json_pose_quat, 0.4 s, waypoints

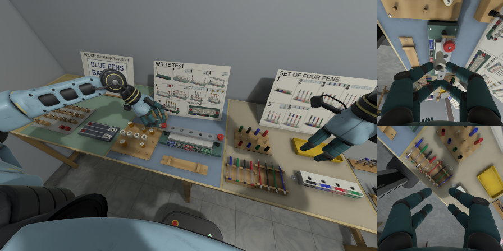R 391 -278 258, 0 0 -100, 76 -65 0, 30, tips 19 -23 131, 19 23 131, -19 24 131, -19 -23 131. L 445 231 171, 17 -48 -86, 99 9 14, 19, tips 19 16 131, 19 -19 131, -19 -6 128, -19 6 127. Base. Head 15 50. Camera 127 21 568, 62 17 -77, 26 -97 0
{"right": {"position": [0.391, -0.278, 0.258], "rotation": [0.001, 0.908, 0.419, 0.000], "gripper": 0.030, "thumb": [0.019, -0.023, 0.131], "index": [0.019, 0.023, 0.131], "middle": [-0.019, 0.024, 0.131], "ring": [-0.019, -0.023, 0.131]}, "left": {"position": [0.445, 0.231, 0.171], "rotation": [0.234, 0.665, 0.699, -0.120], "gripper": 0.019, "thumb": [0.019, 0.016, 0.131], "index": [0.019, -0.019, 0.131], "middle": [-0.019, -0.006, 0.128], "ring": [-0.019, 0.006, 0.127]}, "base": [0.000, 0.000, 0.000], "head": [0.263, 0.871]}

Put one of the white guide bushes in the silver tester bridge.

{"right": {"thumb": [0.019, -0.023, 0.132], "index": [0.019, 0.024, 0.131], "middle": [-0.019, 0.023, 0.131]}, "left": {"position": [0.469, 0.182, 0.146], "rotation": [0.251, 0.699, 0.661, -0.108], "gripper": 0.004, "thumb": [0.019, 0.005, 0.126], "index": [0.019, 0.000, 0.124], "middle": [-0.019, 0.000, 0.124], "ring": [-0.019, 0.000, 0.124]}, "head": [0.263, 0.870]}
